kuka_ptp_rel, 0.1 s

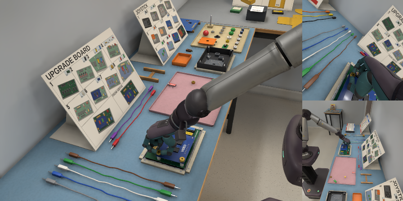R joints -58 29 -32 105 -4 17 33, 522 253 28, -2 0 -100, 100 9 -2, 3, tips 18 34 106, 18 58 108, 7 45 63, -10 41 57, -22 41 52. Torso joints 596. Base. Camera 275 859 693, 33 -75 -57, -92 -39 -3

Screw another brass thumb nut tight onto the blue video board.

PTP_REL {A1 -3.06, A2 3.87, A3 -3.77, A4 -3.38, A5 1.01, A6 7.81, A7 10.42}
GRIP(0.0)
